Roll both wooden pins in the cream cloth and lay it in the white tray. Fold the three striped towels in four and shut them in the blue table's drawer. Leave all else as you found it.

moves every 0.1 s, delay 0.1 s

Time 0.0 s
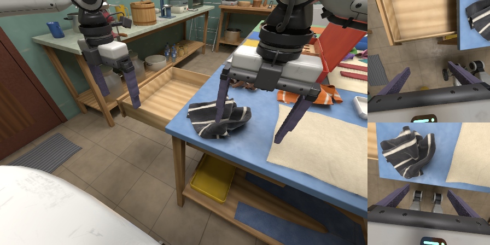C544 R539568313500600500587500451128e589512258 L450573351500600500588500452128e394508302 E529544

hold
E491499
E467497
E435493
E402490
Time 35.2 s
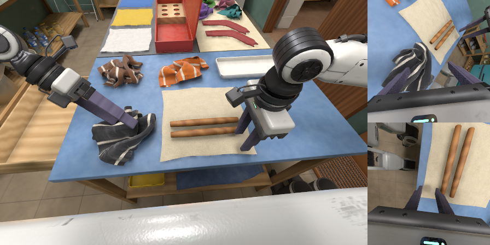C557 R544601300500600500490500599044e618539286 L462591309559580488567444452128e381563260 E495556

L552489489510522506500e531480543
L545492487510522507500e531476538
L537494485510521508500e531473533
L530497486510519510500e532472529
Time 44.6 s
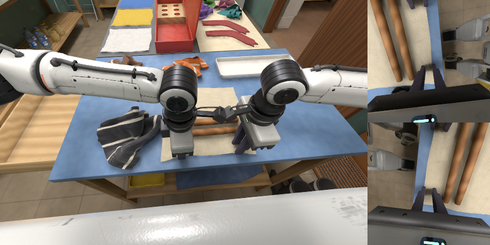C557 R544613300500600500490500599023e618545285 L499613296500600500510500401020e425538296 E495556

L499502501
hold
hold
hold
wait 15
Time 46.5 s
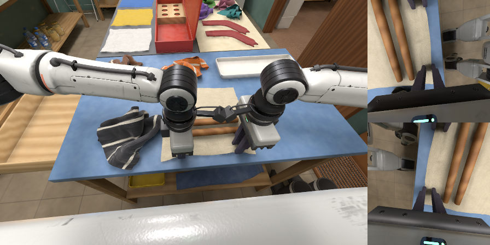C557 R544613300500600500490500599019e618545285 L499613296500600500510500401019e425538296 E495556

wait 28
R500502501500500500496 L500502501500500500496
hold
R500502502500500500492 L499502502500500500492
R500502502
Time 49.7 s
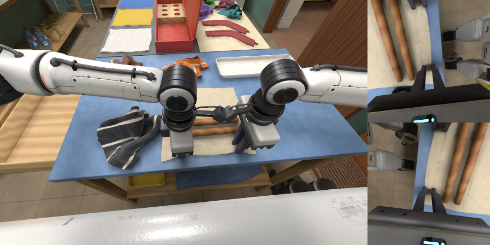C557 R544613301500600500490500599015e618545285 L499613297500600500510500401019e425538296 E495556

R500502503500500500497 L499502503500500500491
hold
R500502502500501500503 L499502502
R500502502501501500497 L499502502500500501497
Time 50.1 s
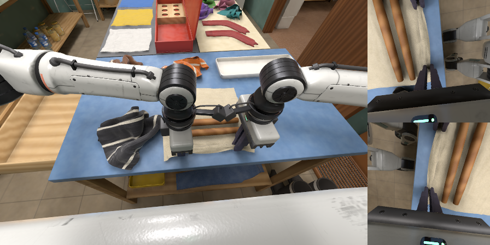C557 R544613301500600500490500599006e617545285 L499613297500600500510500400010e424538296 E495556

hold
R500502501
R500502501499500500497
hold
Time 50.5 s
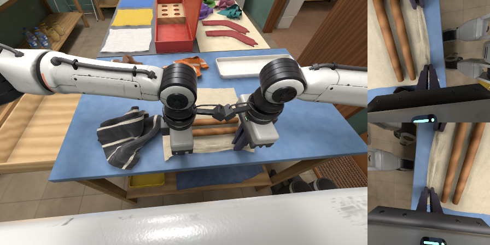C557 R544613302500600500490500600008e617545286 L499613298500600500510500400004e425538296 E495556

R500502501500500500505
hold
L499502502500500500495
R500502500500500500495
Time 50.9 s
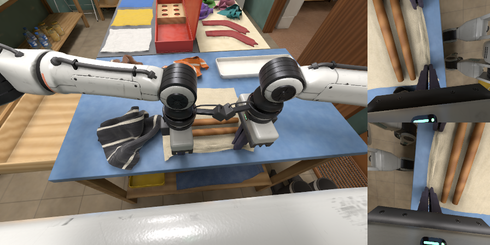C557 R544613302500600500490500600004e617545286 L499613298500600500510500400004e425538296 E495556

hold
hold
hold
hold
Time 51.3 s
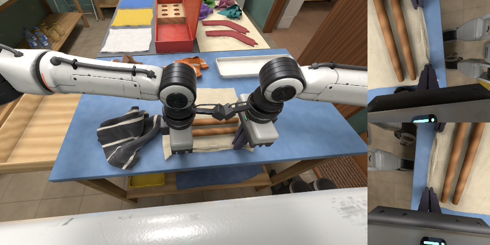C557 R544613302500600500490500600002e617545286 L499613298500600500509500400001e424538296 E495556

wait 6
R500498502 L499498502
R500494505 L499494504
R500489507 L499490506
R499487507 L499487507
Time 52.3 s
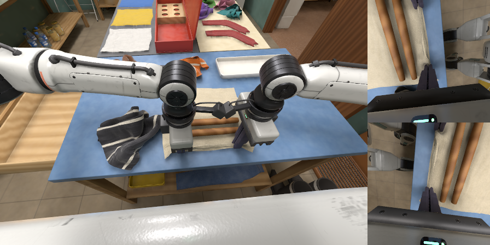C557 R544612303500600500490500600002e617544286 L499612299500600500509500400001e424536296 E495556

R499488509 L499488508
R500490510 L499490509
R500492511499500500500 L499492511499500500500
R499494513497500500500 L499493512497500500500
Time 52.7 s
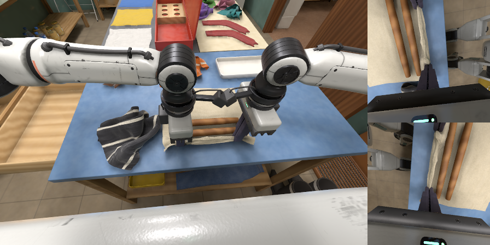C557 R543607307500600499490500600002e616542288 L499607303500600499510499400001e424534296 E495556

R498495515495499499500 L498495515495500500500
R498495516494500499500 L498496516493500499500
R499497517493500499500 L498497516493500499500
R499498517493500499500 L498498517493500500500
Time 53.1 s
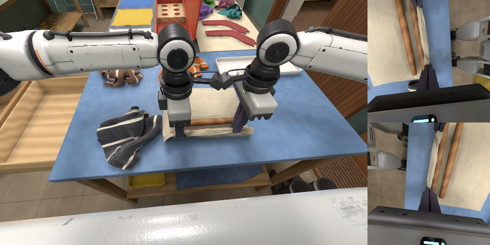C557 R543604313501600492490508599002e612541291 L498604308501600492510492401001e424535296 E495556

R499499517494500499500 L498500517493500500500
R499501517494500499500 L499501517494500499500
R499502517494500499500e486498510 L498501517494500499500
R498502516494500500500e485497510 L498502517494500500500e512500502
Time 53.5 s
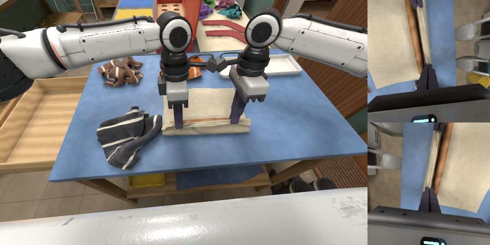C557 R542604321502598480490520598002e604541297 L497604317502598480509480402001e429537297 E495556

R499502516495500500500 L498502515495500500500
R499502515496500499500 L499502514496500500500
R499502513496500499500 L499503513496500500500
R499503512496500499500 L499502512496500500500
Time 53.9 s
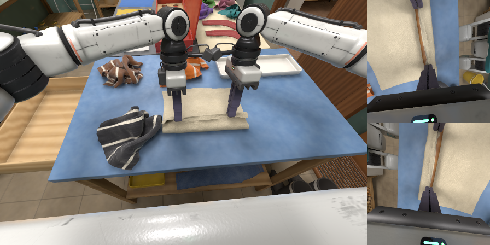C557 R541605328502596472490528596002e598541301 L496605324503596472509472404001e435538298 E495556

R499503510497500499500 L499502511497500500500
R499503509498500500500 L499503510497500500500
R500502508498500500500 L499503508
R500502506498500500500 L499502505499500500500
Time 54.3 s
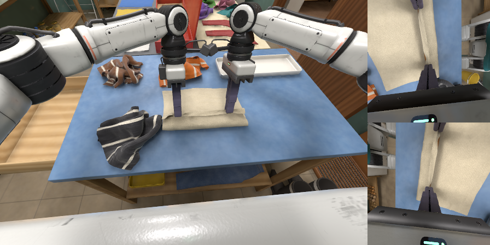C557 R541606333503595468491533594002e593542303 L496606328503594467509467406001e441539298 E495556

L499501503499500500500
hold
hold
hold
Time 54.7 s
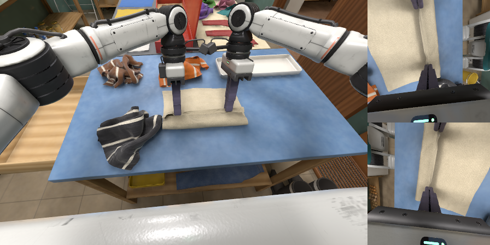C557 R541606334503594466491534594002e592542303 L496606329503594466509466407001e442539298 E495556

R500502502 L500502502
R500503504 L499503504
R500505506 L499505505
R499505506 L499505506
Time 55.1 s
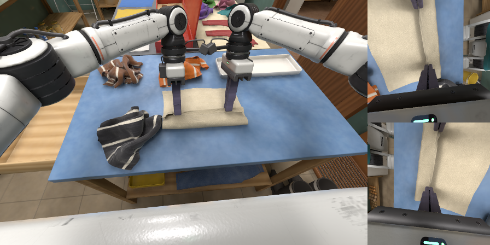C557 R541607335503594466491534594002e590543304 L496607331503594466509466407001e443540298 E495556

R500504505 L500504505
R500503504500500499500 L500503504
R500502502
R500501501 L499501501
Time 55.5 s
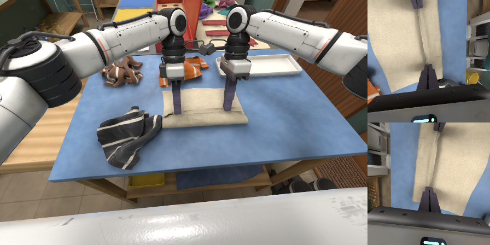C557 R540609337503594466491534594002e588543304 L496609333503594466509466407001e446540298 E495556

hold
hold
L500500500
R500500500500500500510 L500500500500500500510
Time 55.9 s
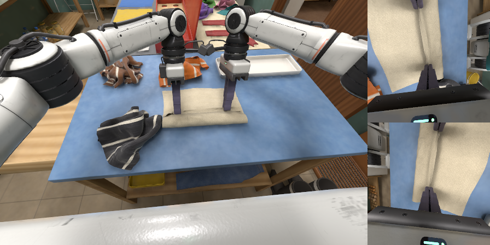C557 R540609337503594466491534594002e588543304 L495609333503594466509466406001e446540298 E495556

R500500501500500500507 L500500501500500500507
R500500503500500500512 L500500503500500500512
R500500504 L500500503
R500500503 L500500503
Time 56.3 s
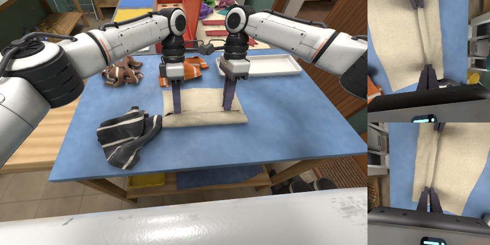C557 R540609338503594466491534594008e588543304 L495609334503594466509466406007e446540298 E495556

R500500502
hold
hold
hold
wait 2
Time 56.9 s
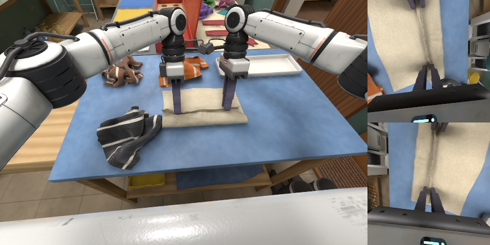C557 R540609339503594466491534594014e587543305 L495609334503594466509466406013e447540298 E495556

R500499503501500500503 L499499503501500500503
R499498507502500501504 L499498507503500500505
R498497509504500501500 L499498510504500500500
R499497511505500500500 L499498511505500501506
R499497512505500500500 L499497512505500501500
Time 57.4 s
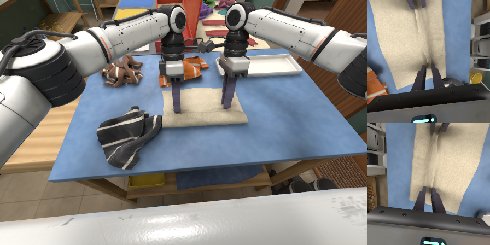C557 R540608341503595469491531595018e587543305 L495608337503595469509469405018e447540298 E495556

R499497513505500501504 L499496513505500500500
R498497514506500501500 L499496515506500500500
R498496516507500500500 L499496516507500501503
R498494517507500500500 L498495517507500501500
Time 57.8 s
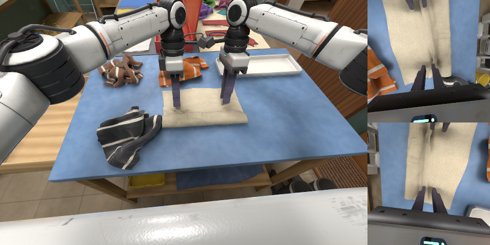C557 R539607348502598479490521597022e587541305 L494607344502598479509479403023e448537298 E495556

R499493518507500501500 L498494518507500500500
R498494519508500501500 L498493519508500500500
R498494519508500501503e501491500 L499493518508500501500e500491501
R498494517507500501500e501491500 L499494517507500501500e503492501
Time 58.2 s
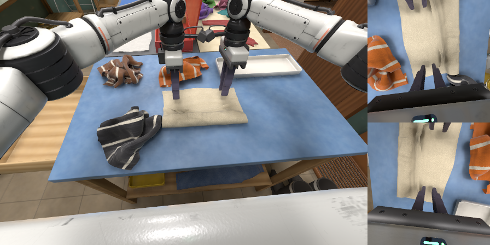C557 R539604355501599488490512599022e586540305 L494604351501599488509488401022e448536298 E495556

R499494516506500501504e500496500 L499494516506500501503e504495500
R499496513505500500500 L498496513505500500500e501497501
R498496510504500500500 L499497510504500500500e500496500
R499498505503500500500 L499498506
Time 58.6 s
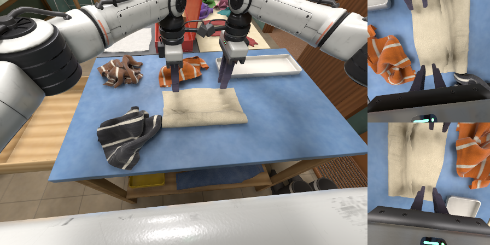C557 R538602362500600498490502600026e586537306 L493602358500600498510498400026e449533298 E495556

L500499502501500500500
R501500500
hold
R500500500
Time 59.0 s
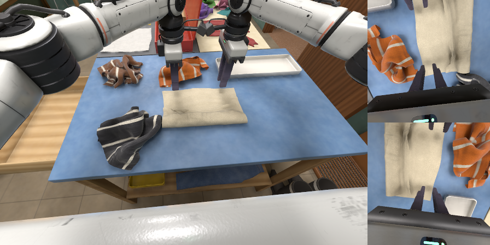C557 R538601363500600500490500600026e586537306 L493601359500600500510500400025e449532298 E495556

hold
hold
R500506500 L500506501
R500513501 L500513502
R500518502 L500518503
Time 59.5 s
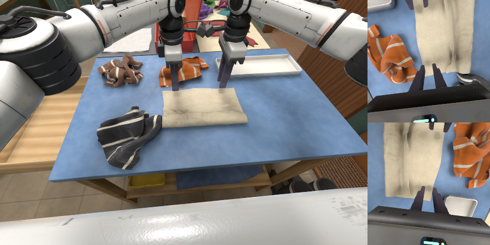C557 R538603364500600500490500600026e586537306 L493603359500600500510500400025e449533298 E495556

R500520502 L500520504
R500518502 L500518503
R500515501 L500514502
R500510500 L500510501
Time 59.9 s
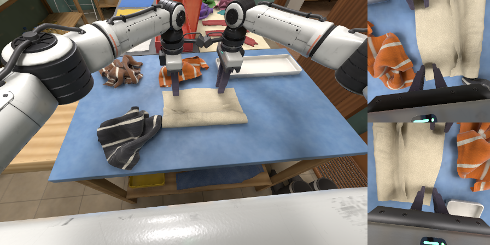C557 R538611364500600500490500600026e585541306 L493611360500600499510499400025e452538298 E495556

R500506500 L500506501
R500504500 L500504500
L500503500
R500502500
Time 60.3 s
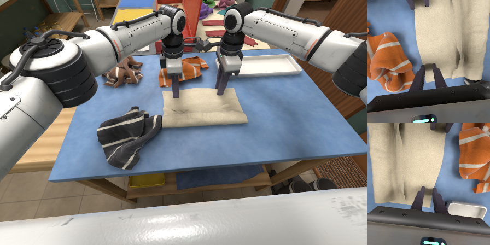C557 R538614364500600500490500600026e585543306 L493614361500600500510500400026e453539298 E495556

hold
hold
R500502499500500500493 L500502499500500500494
R500502498500500500490 L500502498500500500490
R500502497499500500490 L500502497500500500490
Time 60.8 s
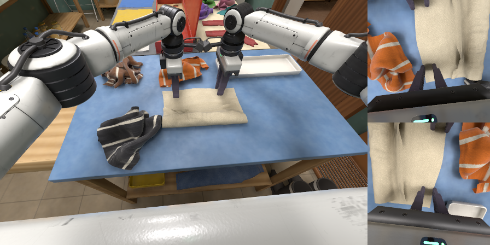C557 R538614364500600501490499600026e585543306 L493614361500600500510500400025e453539298 E495556

R501502496499500500490 L500502496499500500490
R501502496500500500492 L500502496499500500492
R501502496500500500492 L501502496500500500492
R501502497 L500502496500500500492
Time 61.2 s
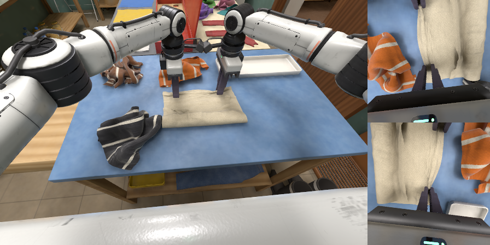C557 R538614363500600501490499599006e587543305 L493614359500600500509500400005e450539298 E495556

R501502498499500500495 L499502497499500500495
hold
hold
hold
